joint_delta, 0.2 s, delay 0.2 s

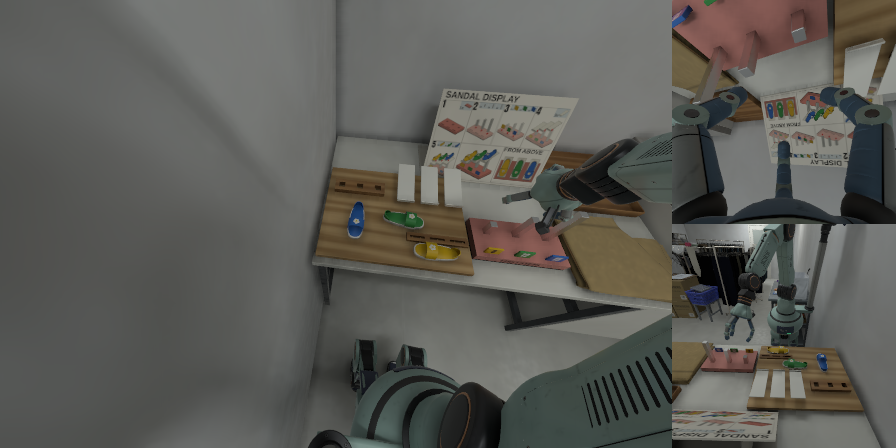R joints 28 7 118 19 14 -81, 463 -240 1007, 50 -24 -83, 72 65 24, 91, tips 0 -54 147, 46 27 147, -46 27 147. Torso joints 232. Base. Camera 42 219 1465, 52 7 -85, 13 -99 0

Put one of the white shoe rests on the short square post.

R431534433432536461501t500500500i500500500m501500499 B500500500
